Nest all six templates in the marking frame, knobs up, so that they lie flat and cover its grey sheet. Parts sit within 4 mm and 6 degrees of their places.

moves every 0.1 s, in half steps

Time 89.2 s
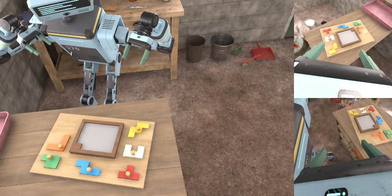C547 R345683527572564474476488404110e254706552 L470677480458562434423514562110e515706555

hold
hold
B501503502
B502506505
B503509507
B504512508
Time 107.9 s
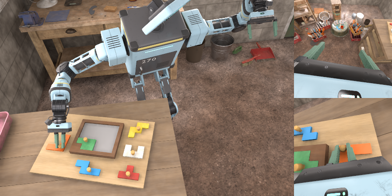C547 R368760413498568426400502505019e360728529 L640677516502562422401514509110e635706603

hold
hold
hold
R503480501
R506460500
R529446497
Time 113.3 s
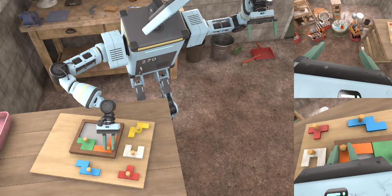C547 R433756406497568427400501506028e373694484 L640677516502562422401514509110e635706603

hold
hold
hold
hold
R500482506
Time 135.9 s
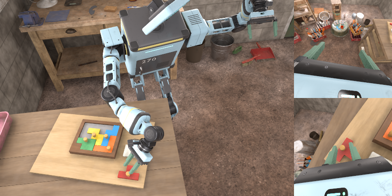C547 R463752376441569458443501582037e442712456 L640677516502562422401514509110e635706603

hold
hold
hold
hold
R501516493
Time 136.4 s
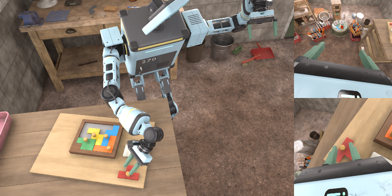C547 R462753376441569458442501582037e442712456 L640677516502562422401514509110e635706603

R502532488499498503500e516502502
R495534489e511498500
R489524489e503494501
R491514493
hold
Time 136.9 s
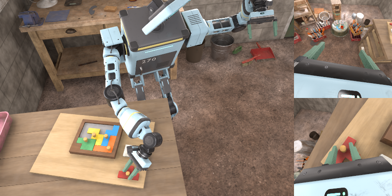C547 R461760373441568457442501581037e444712456 L640677516502562422401514509110e635706603

hold
R500500500500498500462
R500500500
hold
hold
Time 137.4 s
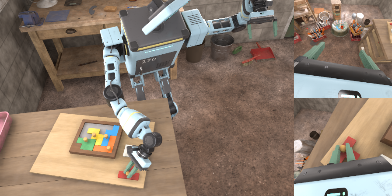C547 R461760373441568456441501581018e444712456 L640677516502562422401514509110e635706603

hold
hold
R500478500
R501454502
R496432506499492498500e459456489
R492426512500480500500e428450493
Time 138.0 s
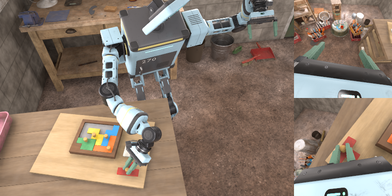C547 R461749374443568453437501578018e439706455 L640677516502562422401514509110e635706603

R487442516502472499500
R486466519502466499500
R487484521500464500500
R488494522500462500500
R488500524500462500500
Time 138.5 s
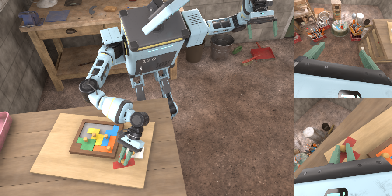C547 R458742379460568439417501556018e416701457 L640677516502562422401514509110e635706603

R487502525500464500500
R486502523500464500500
R488500522502462499500
R488500524502462499500
R487500527500464500500
